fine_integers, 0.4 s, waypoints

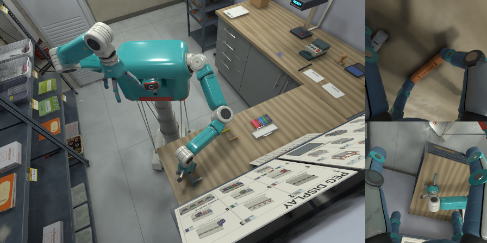R 353 -24 501, 0 0 -100, 0 100 0, 126, tips 0 -73 123, 72 0 123, 0 72 123, -72 0 123. L 529 215 14, 0 -1 -100, 47 -88 1, 56, tips 0 35 123, 90 0 114, 0 -35 123, -92 0 112. Base. Camera 873 300 1027, -55 -11 -83, -7 99 -8
35316,-2417,50140,11,-31390,-19,12610,0,-7258,12321,7237,0,12328,0,7239,12327,-7238,0,12328,52875,21548,1432,30400,7656,-64,5585,0,3453,12294,9016,0,11373,0,-3473,12292,-9164,0,11231,0,0,0

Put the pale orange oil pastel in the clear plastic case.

35322,-2416,50139,11,-31392,-17,12610,0,-7253,12323,7235,0,12329,0,7235,12329,-7235,0,12329,50985,24025,4684,29926,9193,-4,4086,0,2833,12119,8517,0,11741,0,-2674,12108,-8412,0,11762,-1,9,0
